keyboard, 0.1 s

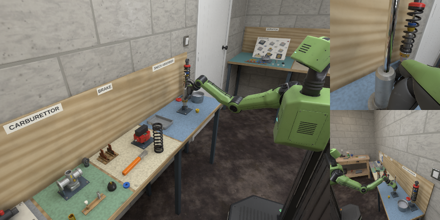R 139 639 1371, -46 89 1, 3 0 100, 25, tips 16 19 124, 16 73 126, 6 45 63, -10 43 56. Base. Camera 768, -2 48 88, 100 3 0

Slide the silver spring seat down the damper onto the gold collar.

> d1 z9 thumb 0 -7 0 index -1 8 0 middle 0 -1 2 ring 0 0 2
